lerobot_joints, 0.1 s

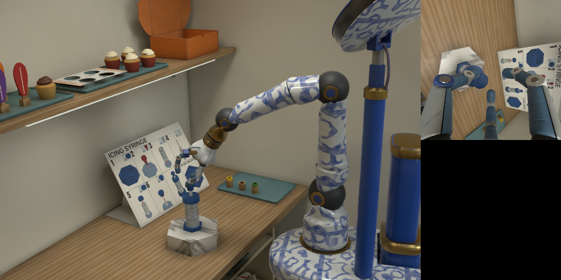R joints 26 -8 28 123 1 28 59, 508 11 250, 58 -3 -81, 43 -84 34, 48, tips 0 -32 146, 28 16 147, -27 16 147. Torso joints 525. Camera -40 1457 940, 29 -89 -35, -96 -29 -4
{"j1.pos": 26.5, "j2.pos": -7.7, "j3.pos": 27.7, "j4.pos": 122.9, "j5.pos": 0.8, "j6.pos": 28.4, "j7.pos": 59.1, "grip.pos": 34, "thumb_x.pos": 0.0, "thumb_y.pos": -31.6, "thumb_z.pos": 146.3, "index_x.pos": 27.8, "index_y.pos": 16.3, "index_z.pos": 146.6, "middle_x.pos": -27.5, "middle_y.pos": 16.2, "middle_z.pos": 146.9, "t1.pos": 525.5}

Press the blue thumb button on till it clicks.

{"j1.pos": 26.4, "j2.pos": -7.9, "j3.pos": 27.5, "j4.pos": 123.3, "j5.pos": 1.1, "j6.pos": 28.3, "j7.pos": 58.8, "grip.pos": 19, "thumb_x.pos": 0.0, "thumb_y.pos": -20.3, "thumb_z.pos": 146.3, "index_x.pos": 18.0, "index_y.pos": 10.1, "index_z.pos": 146.6, "middle_x.pos": -16.8, "middle_y.pos": 9.6, "middle_z.pos": 146.9, "t1.pos": 525.5}
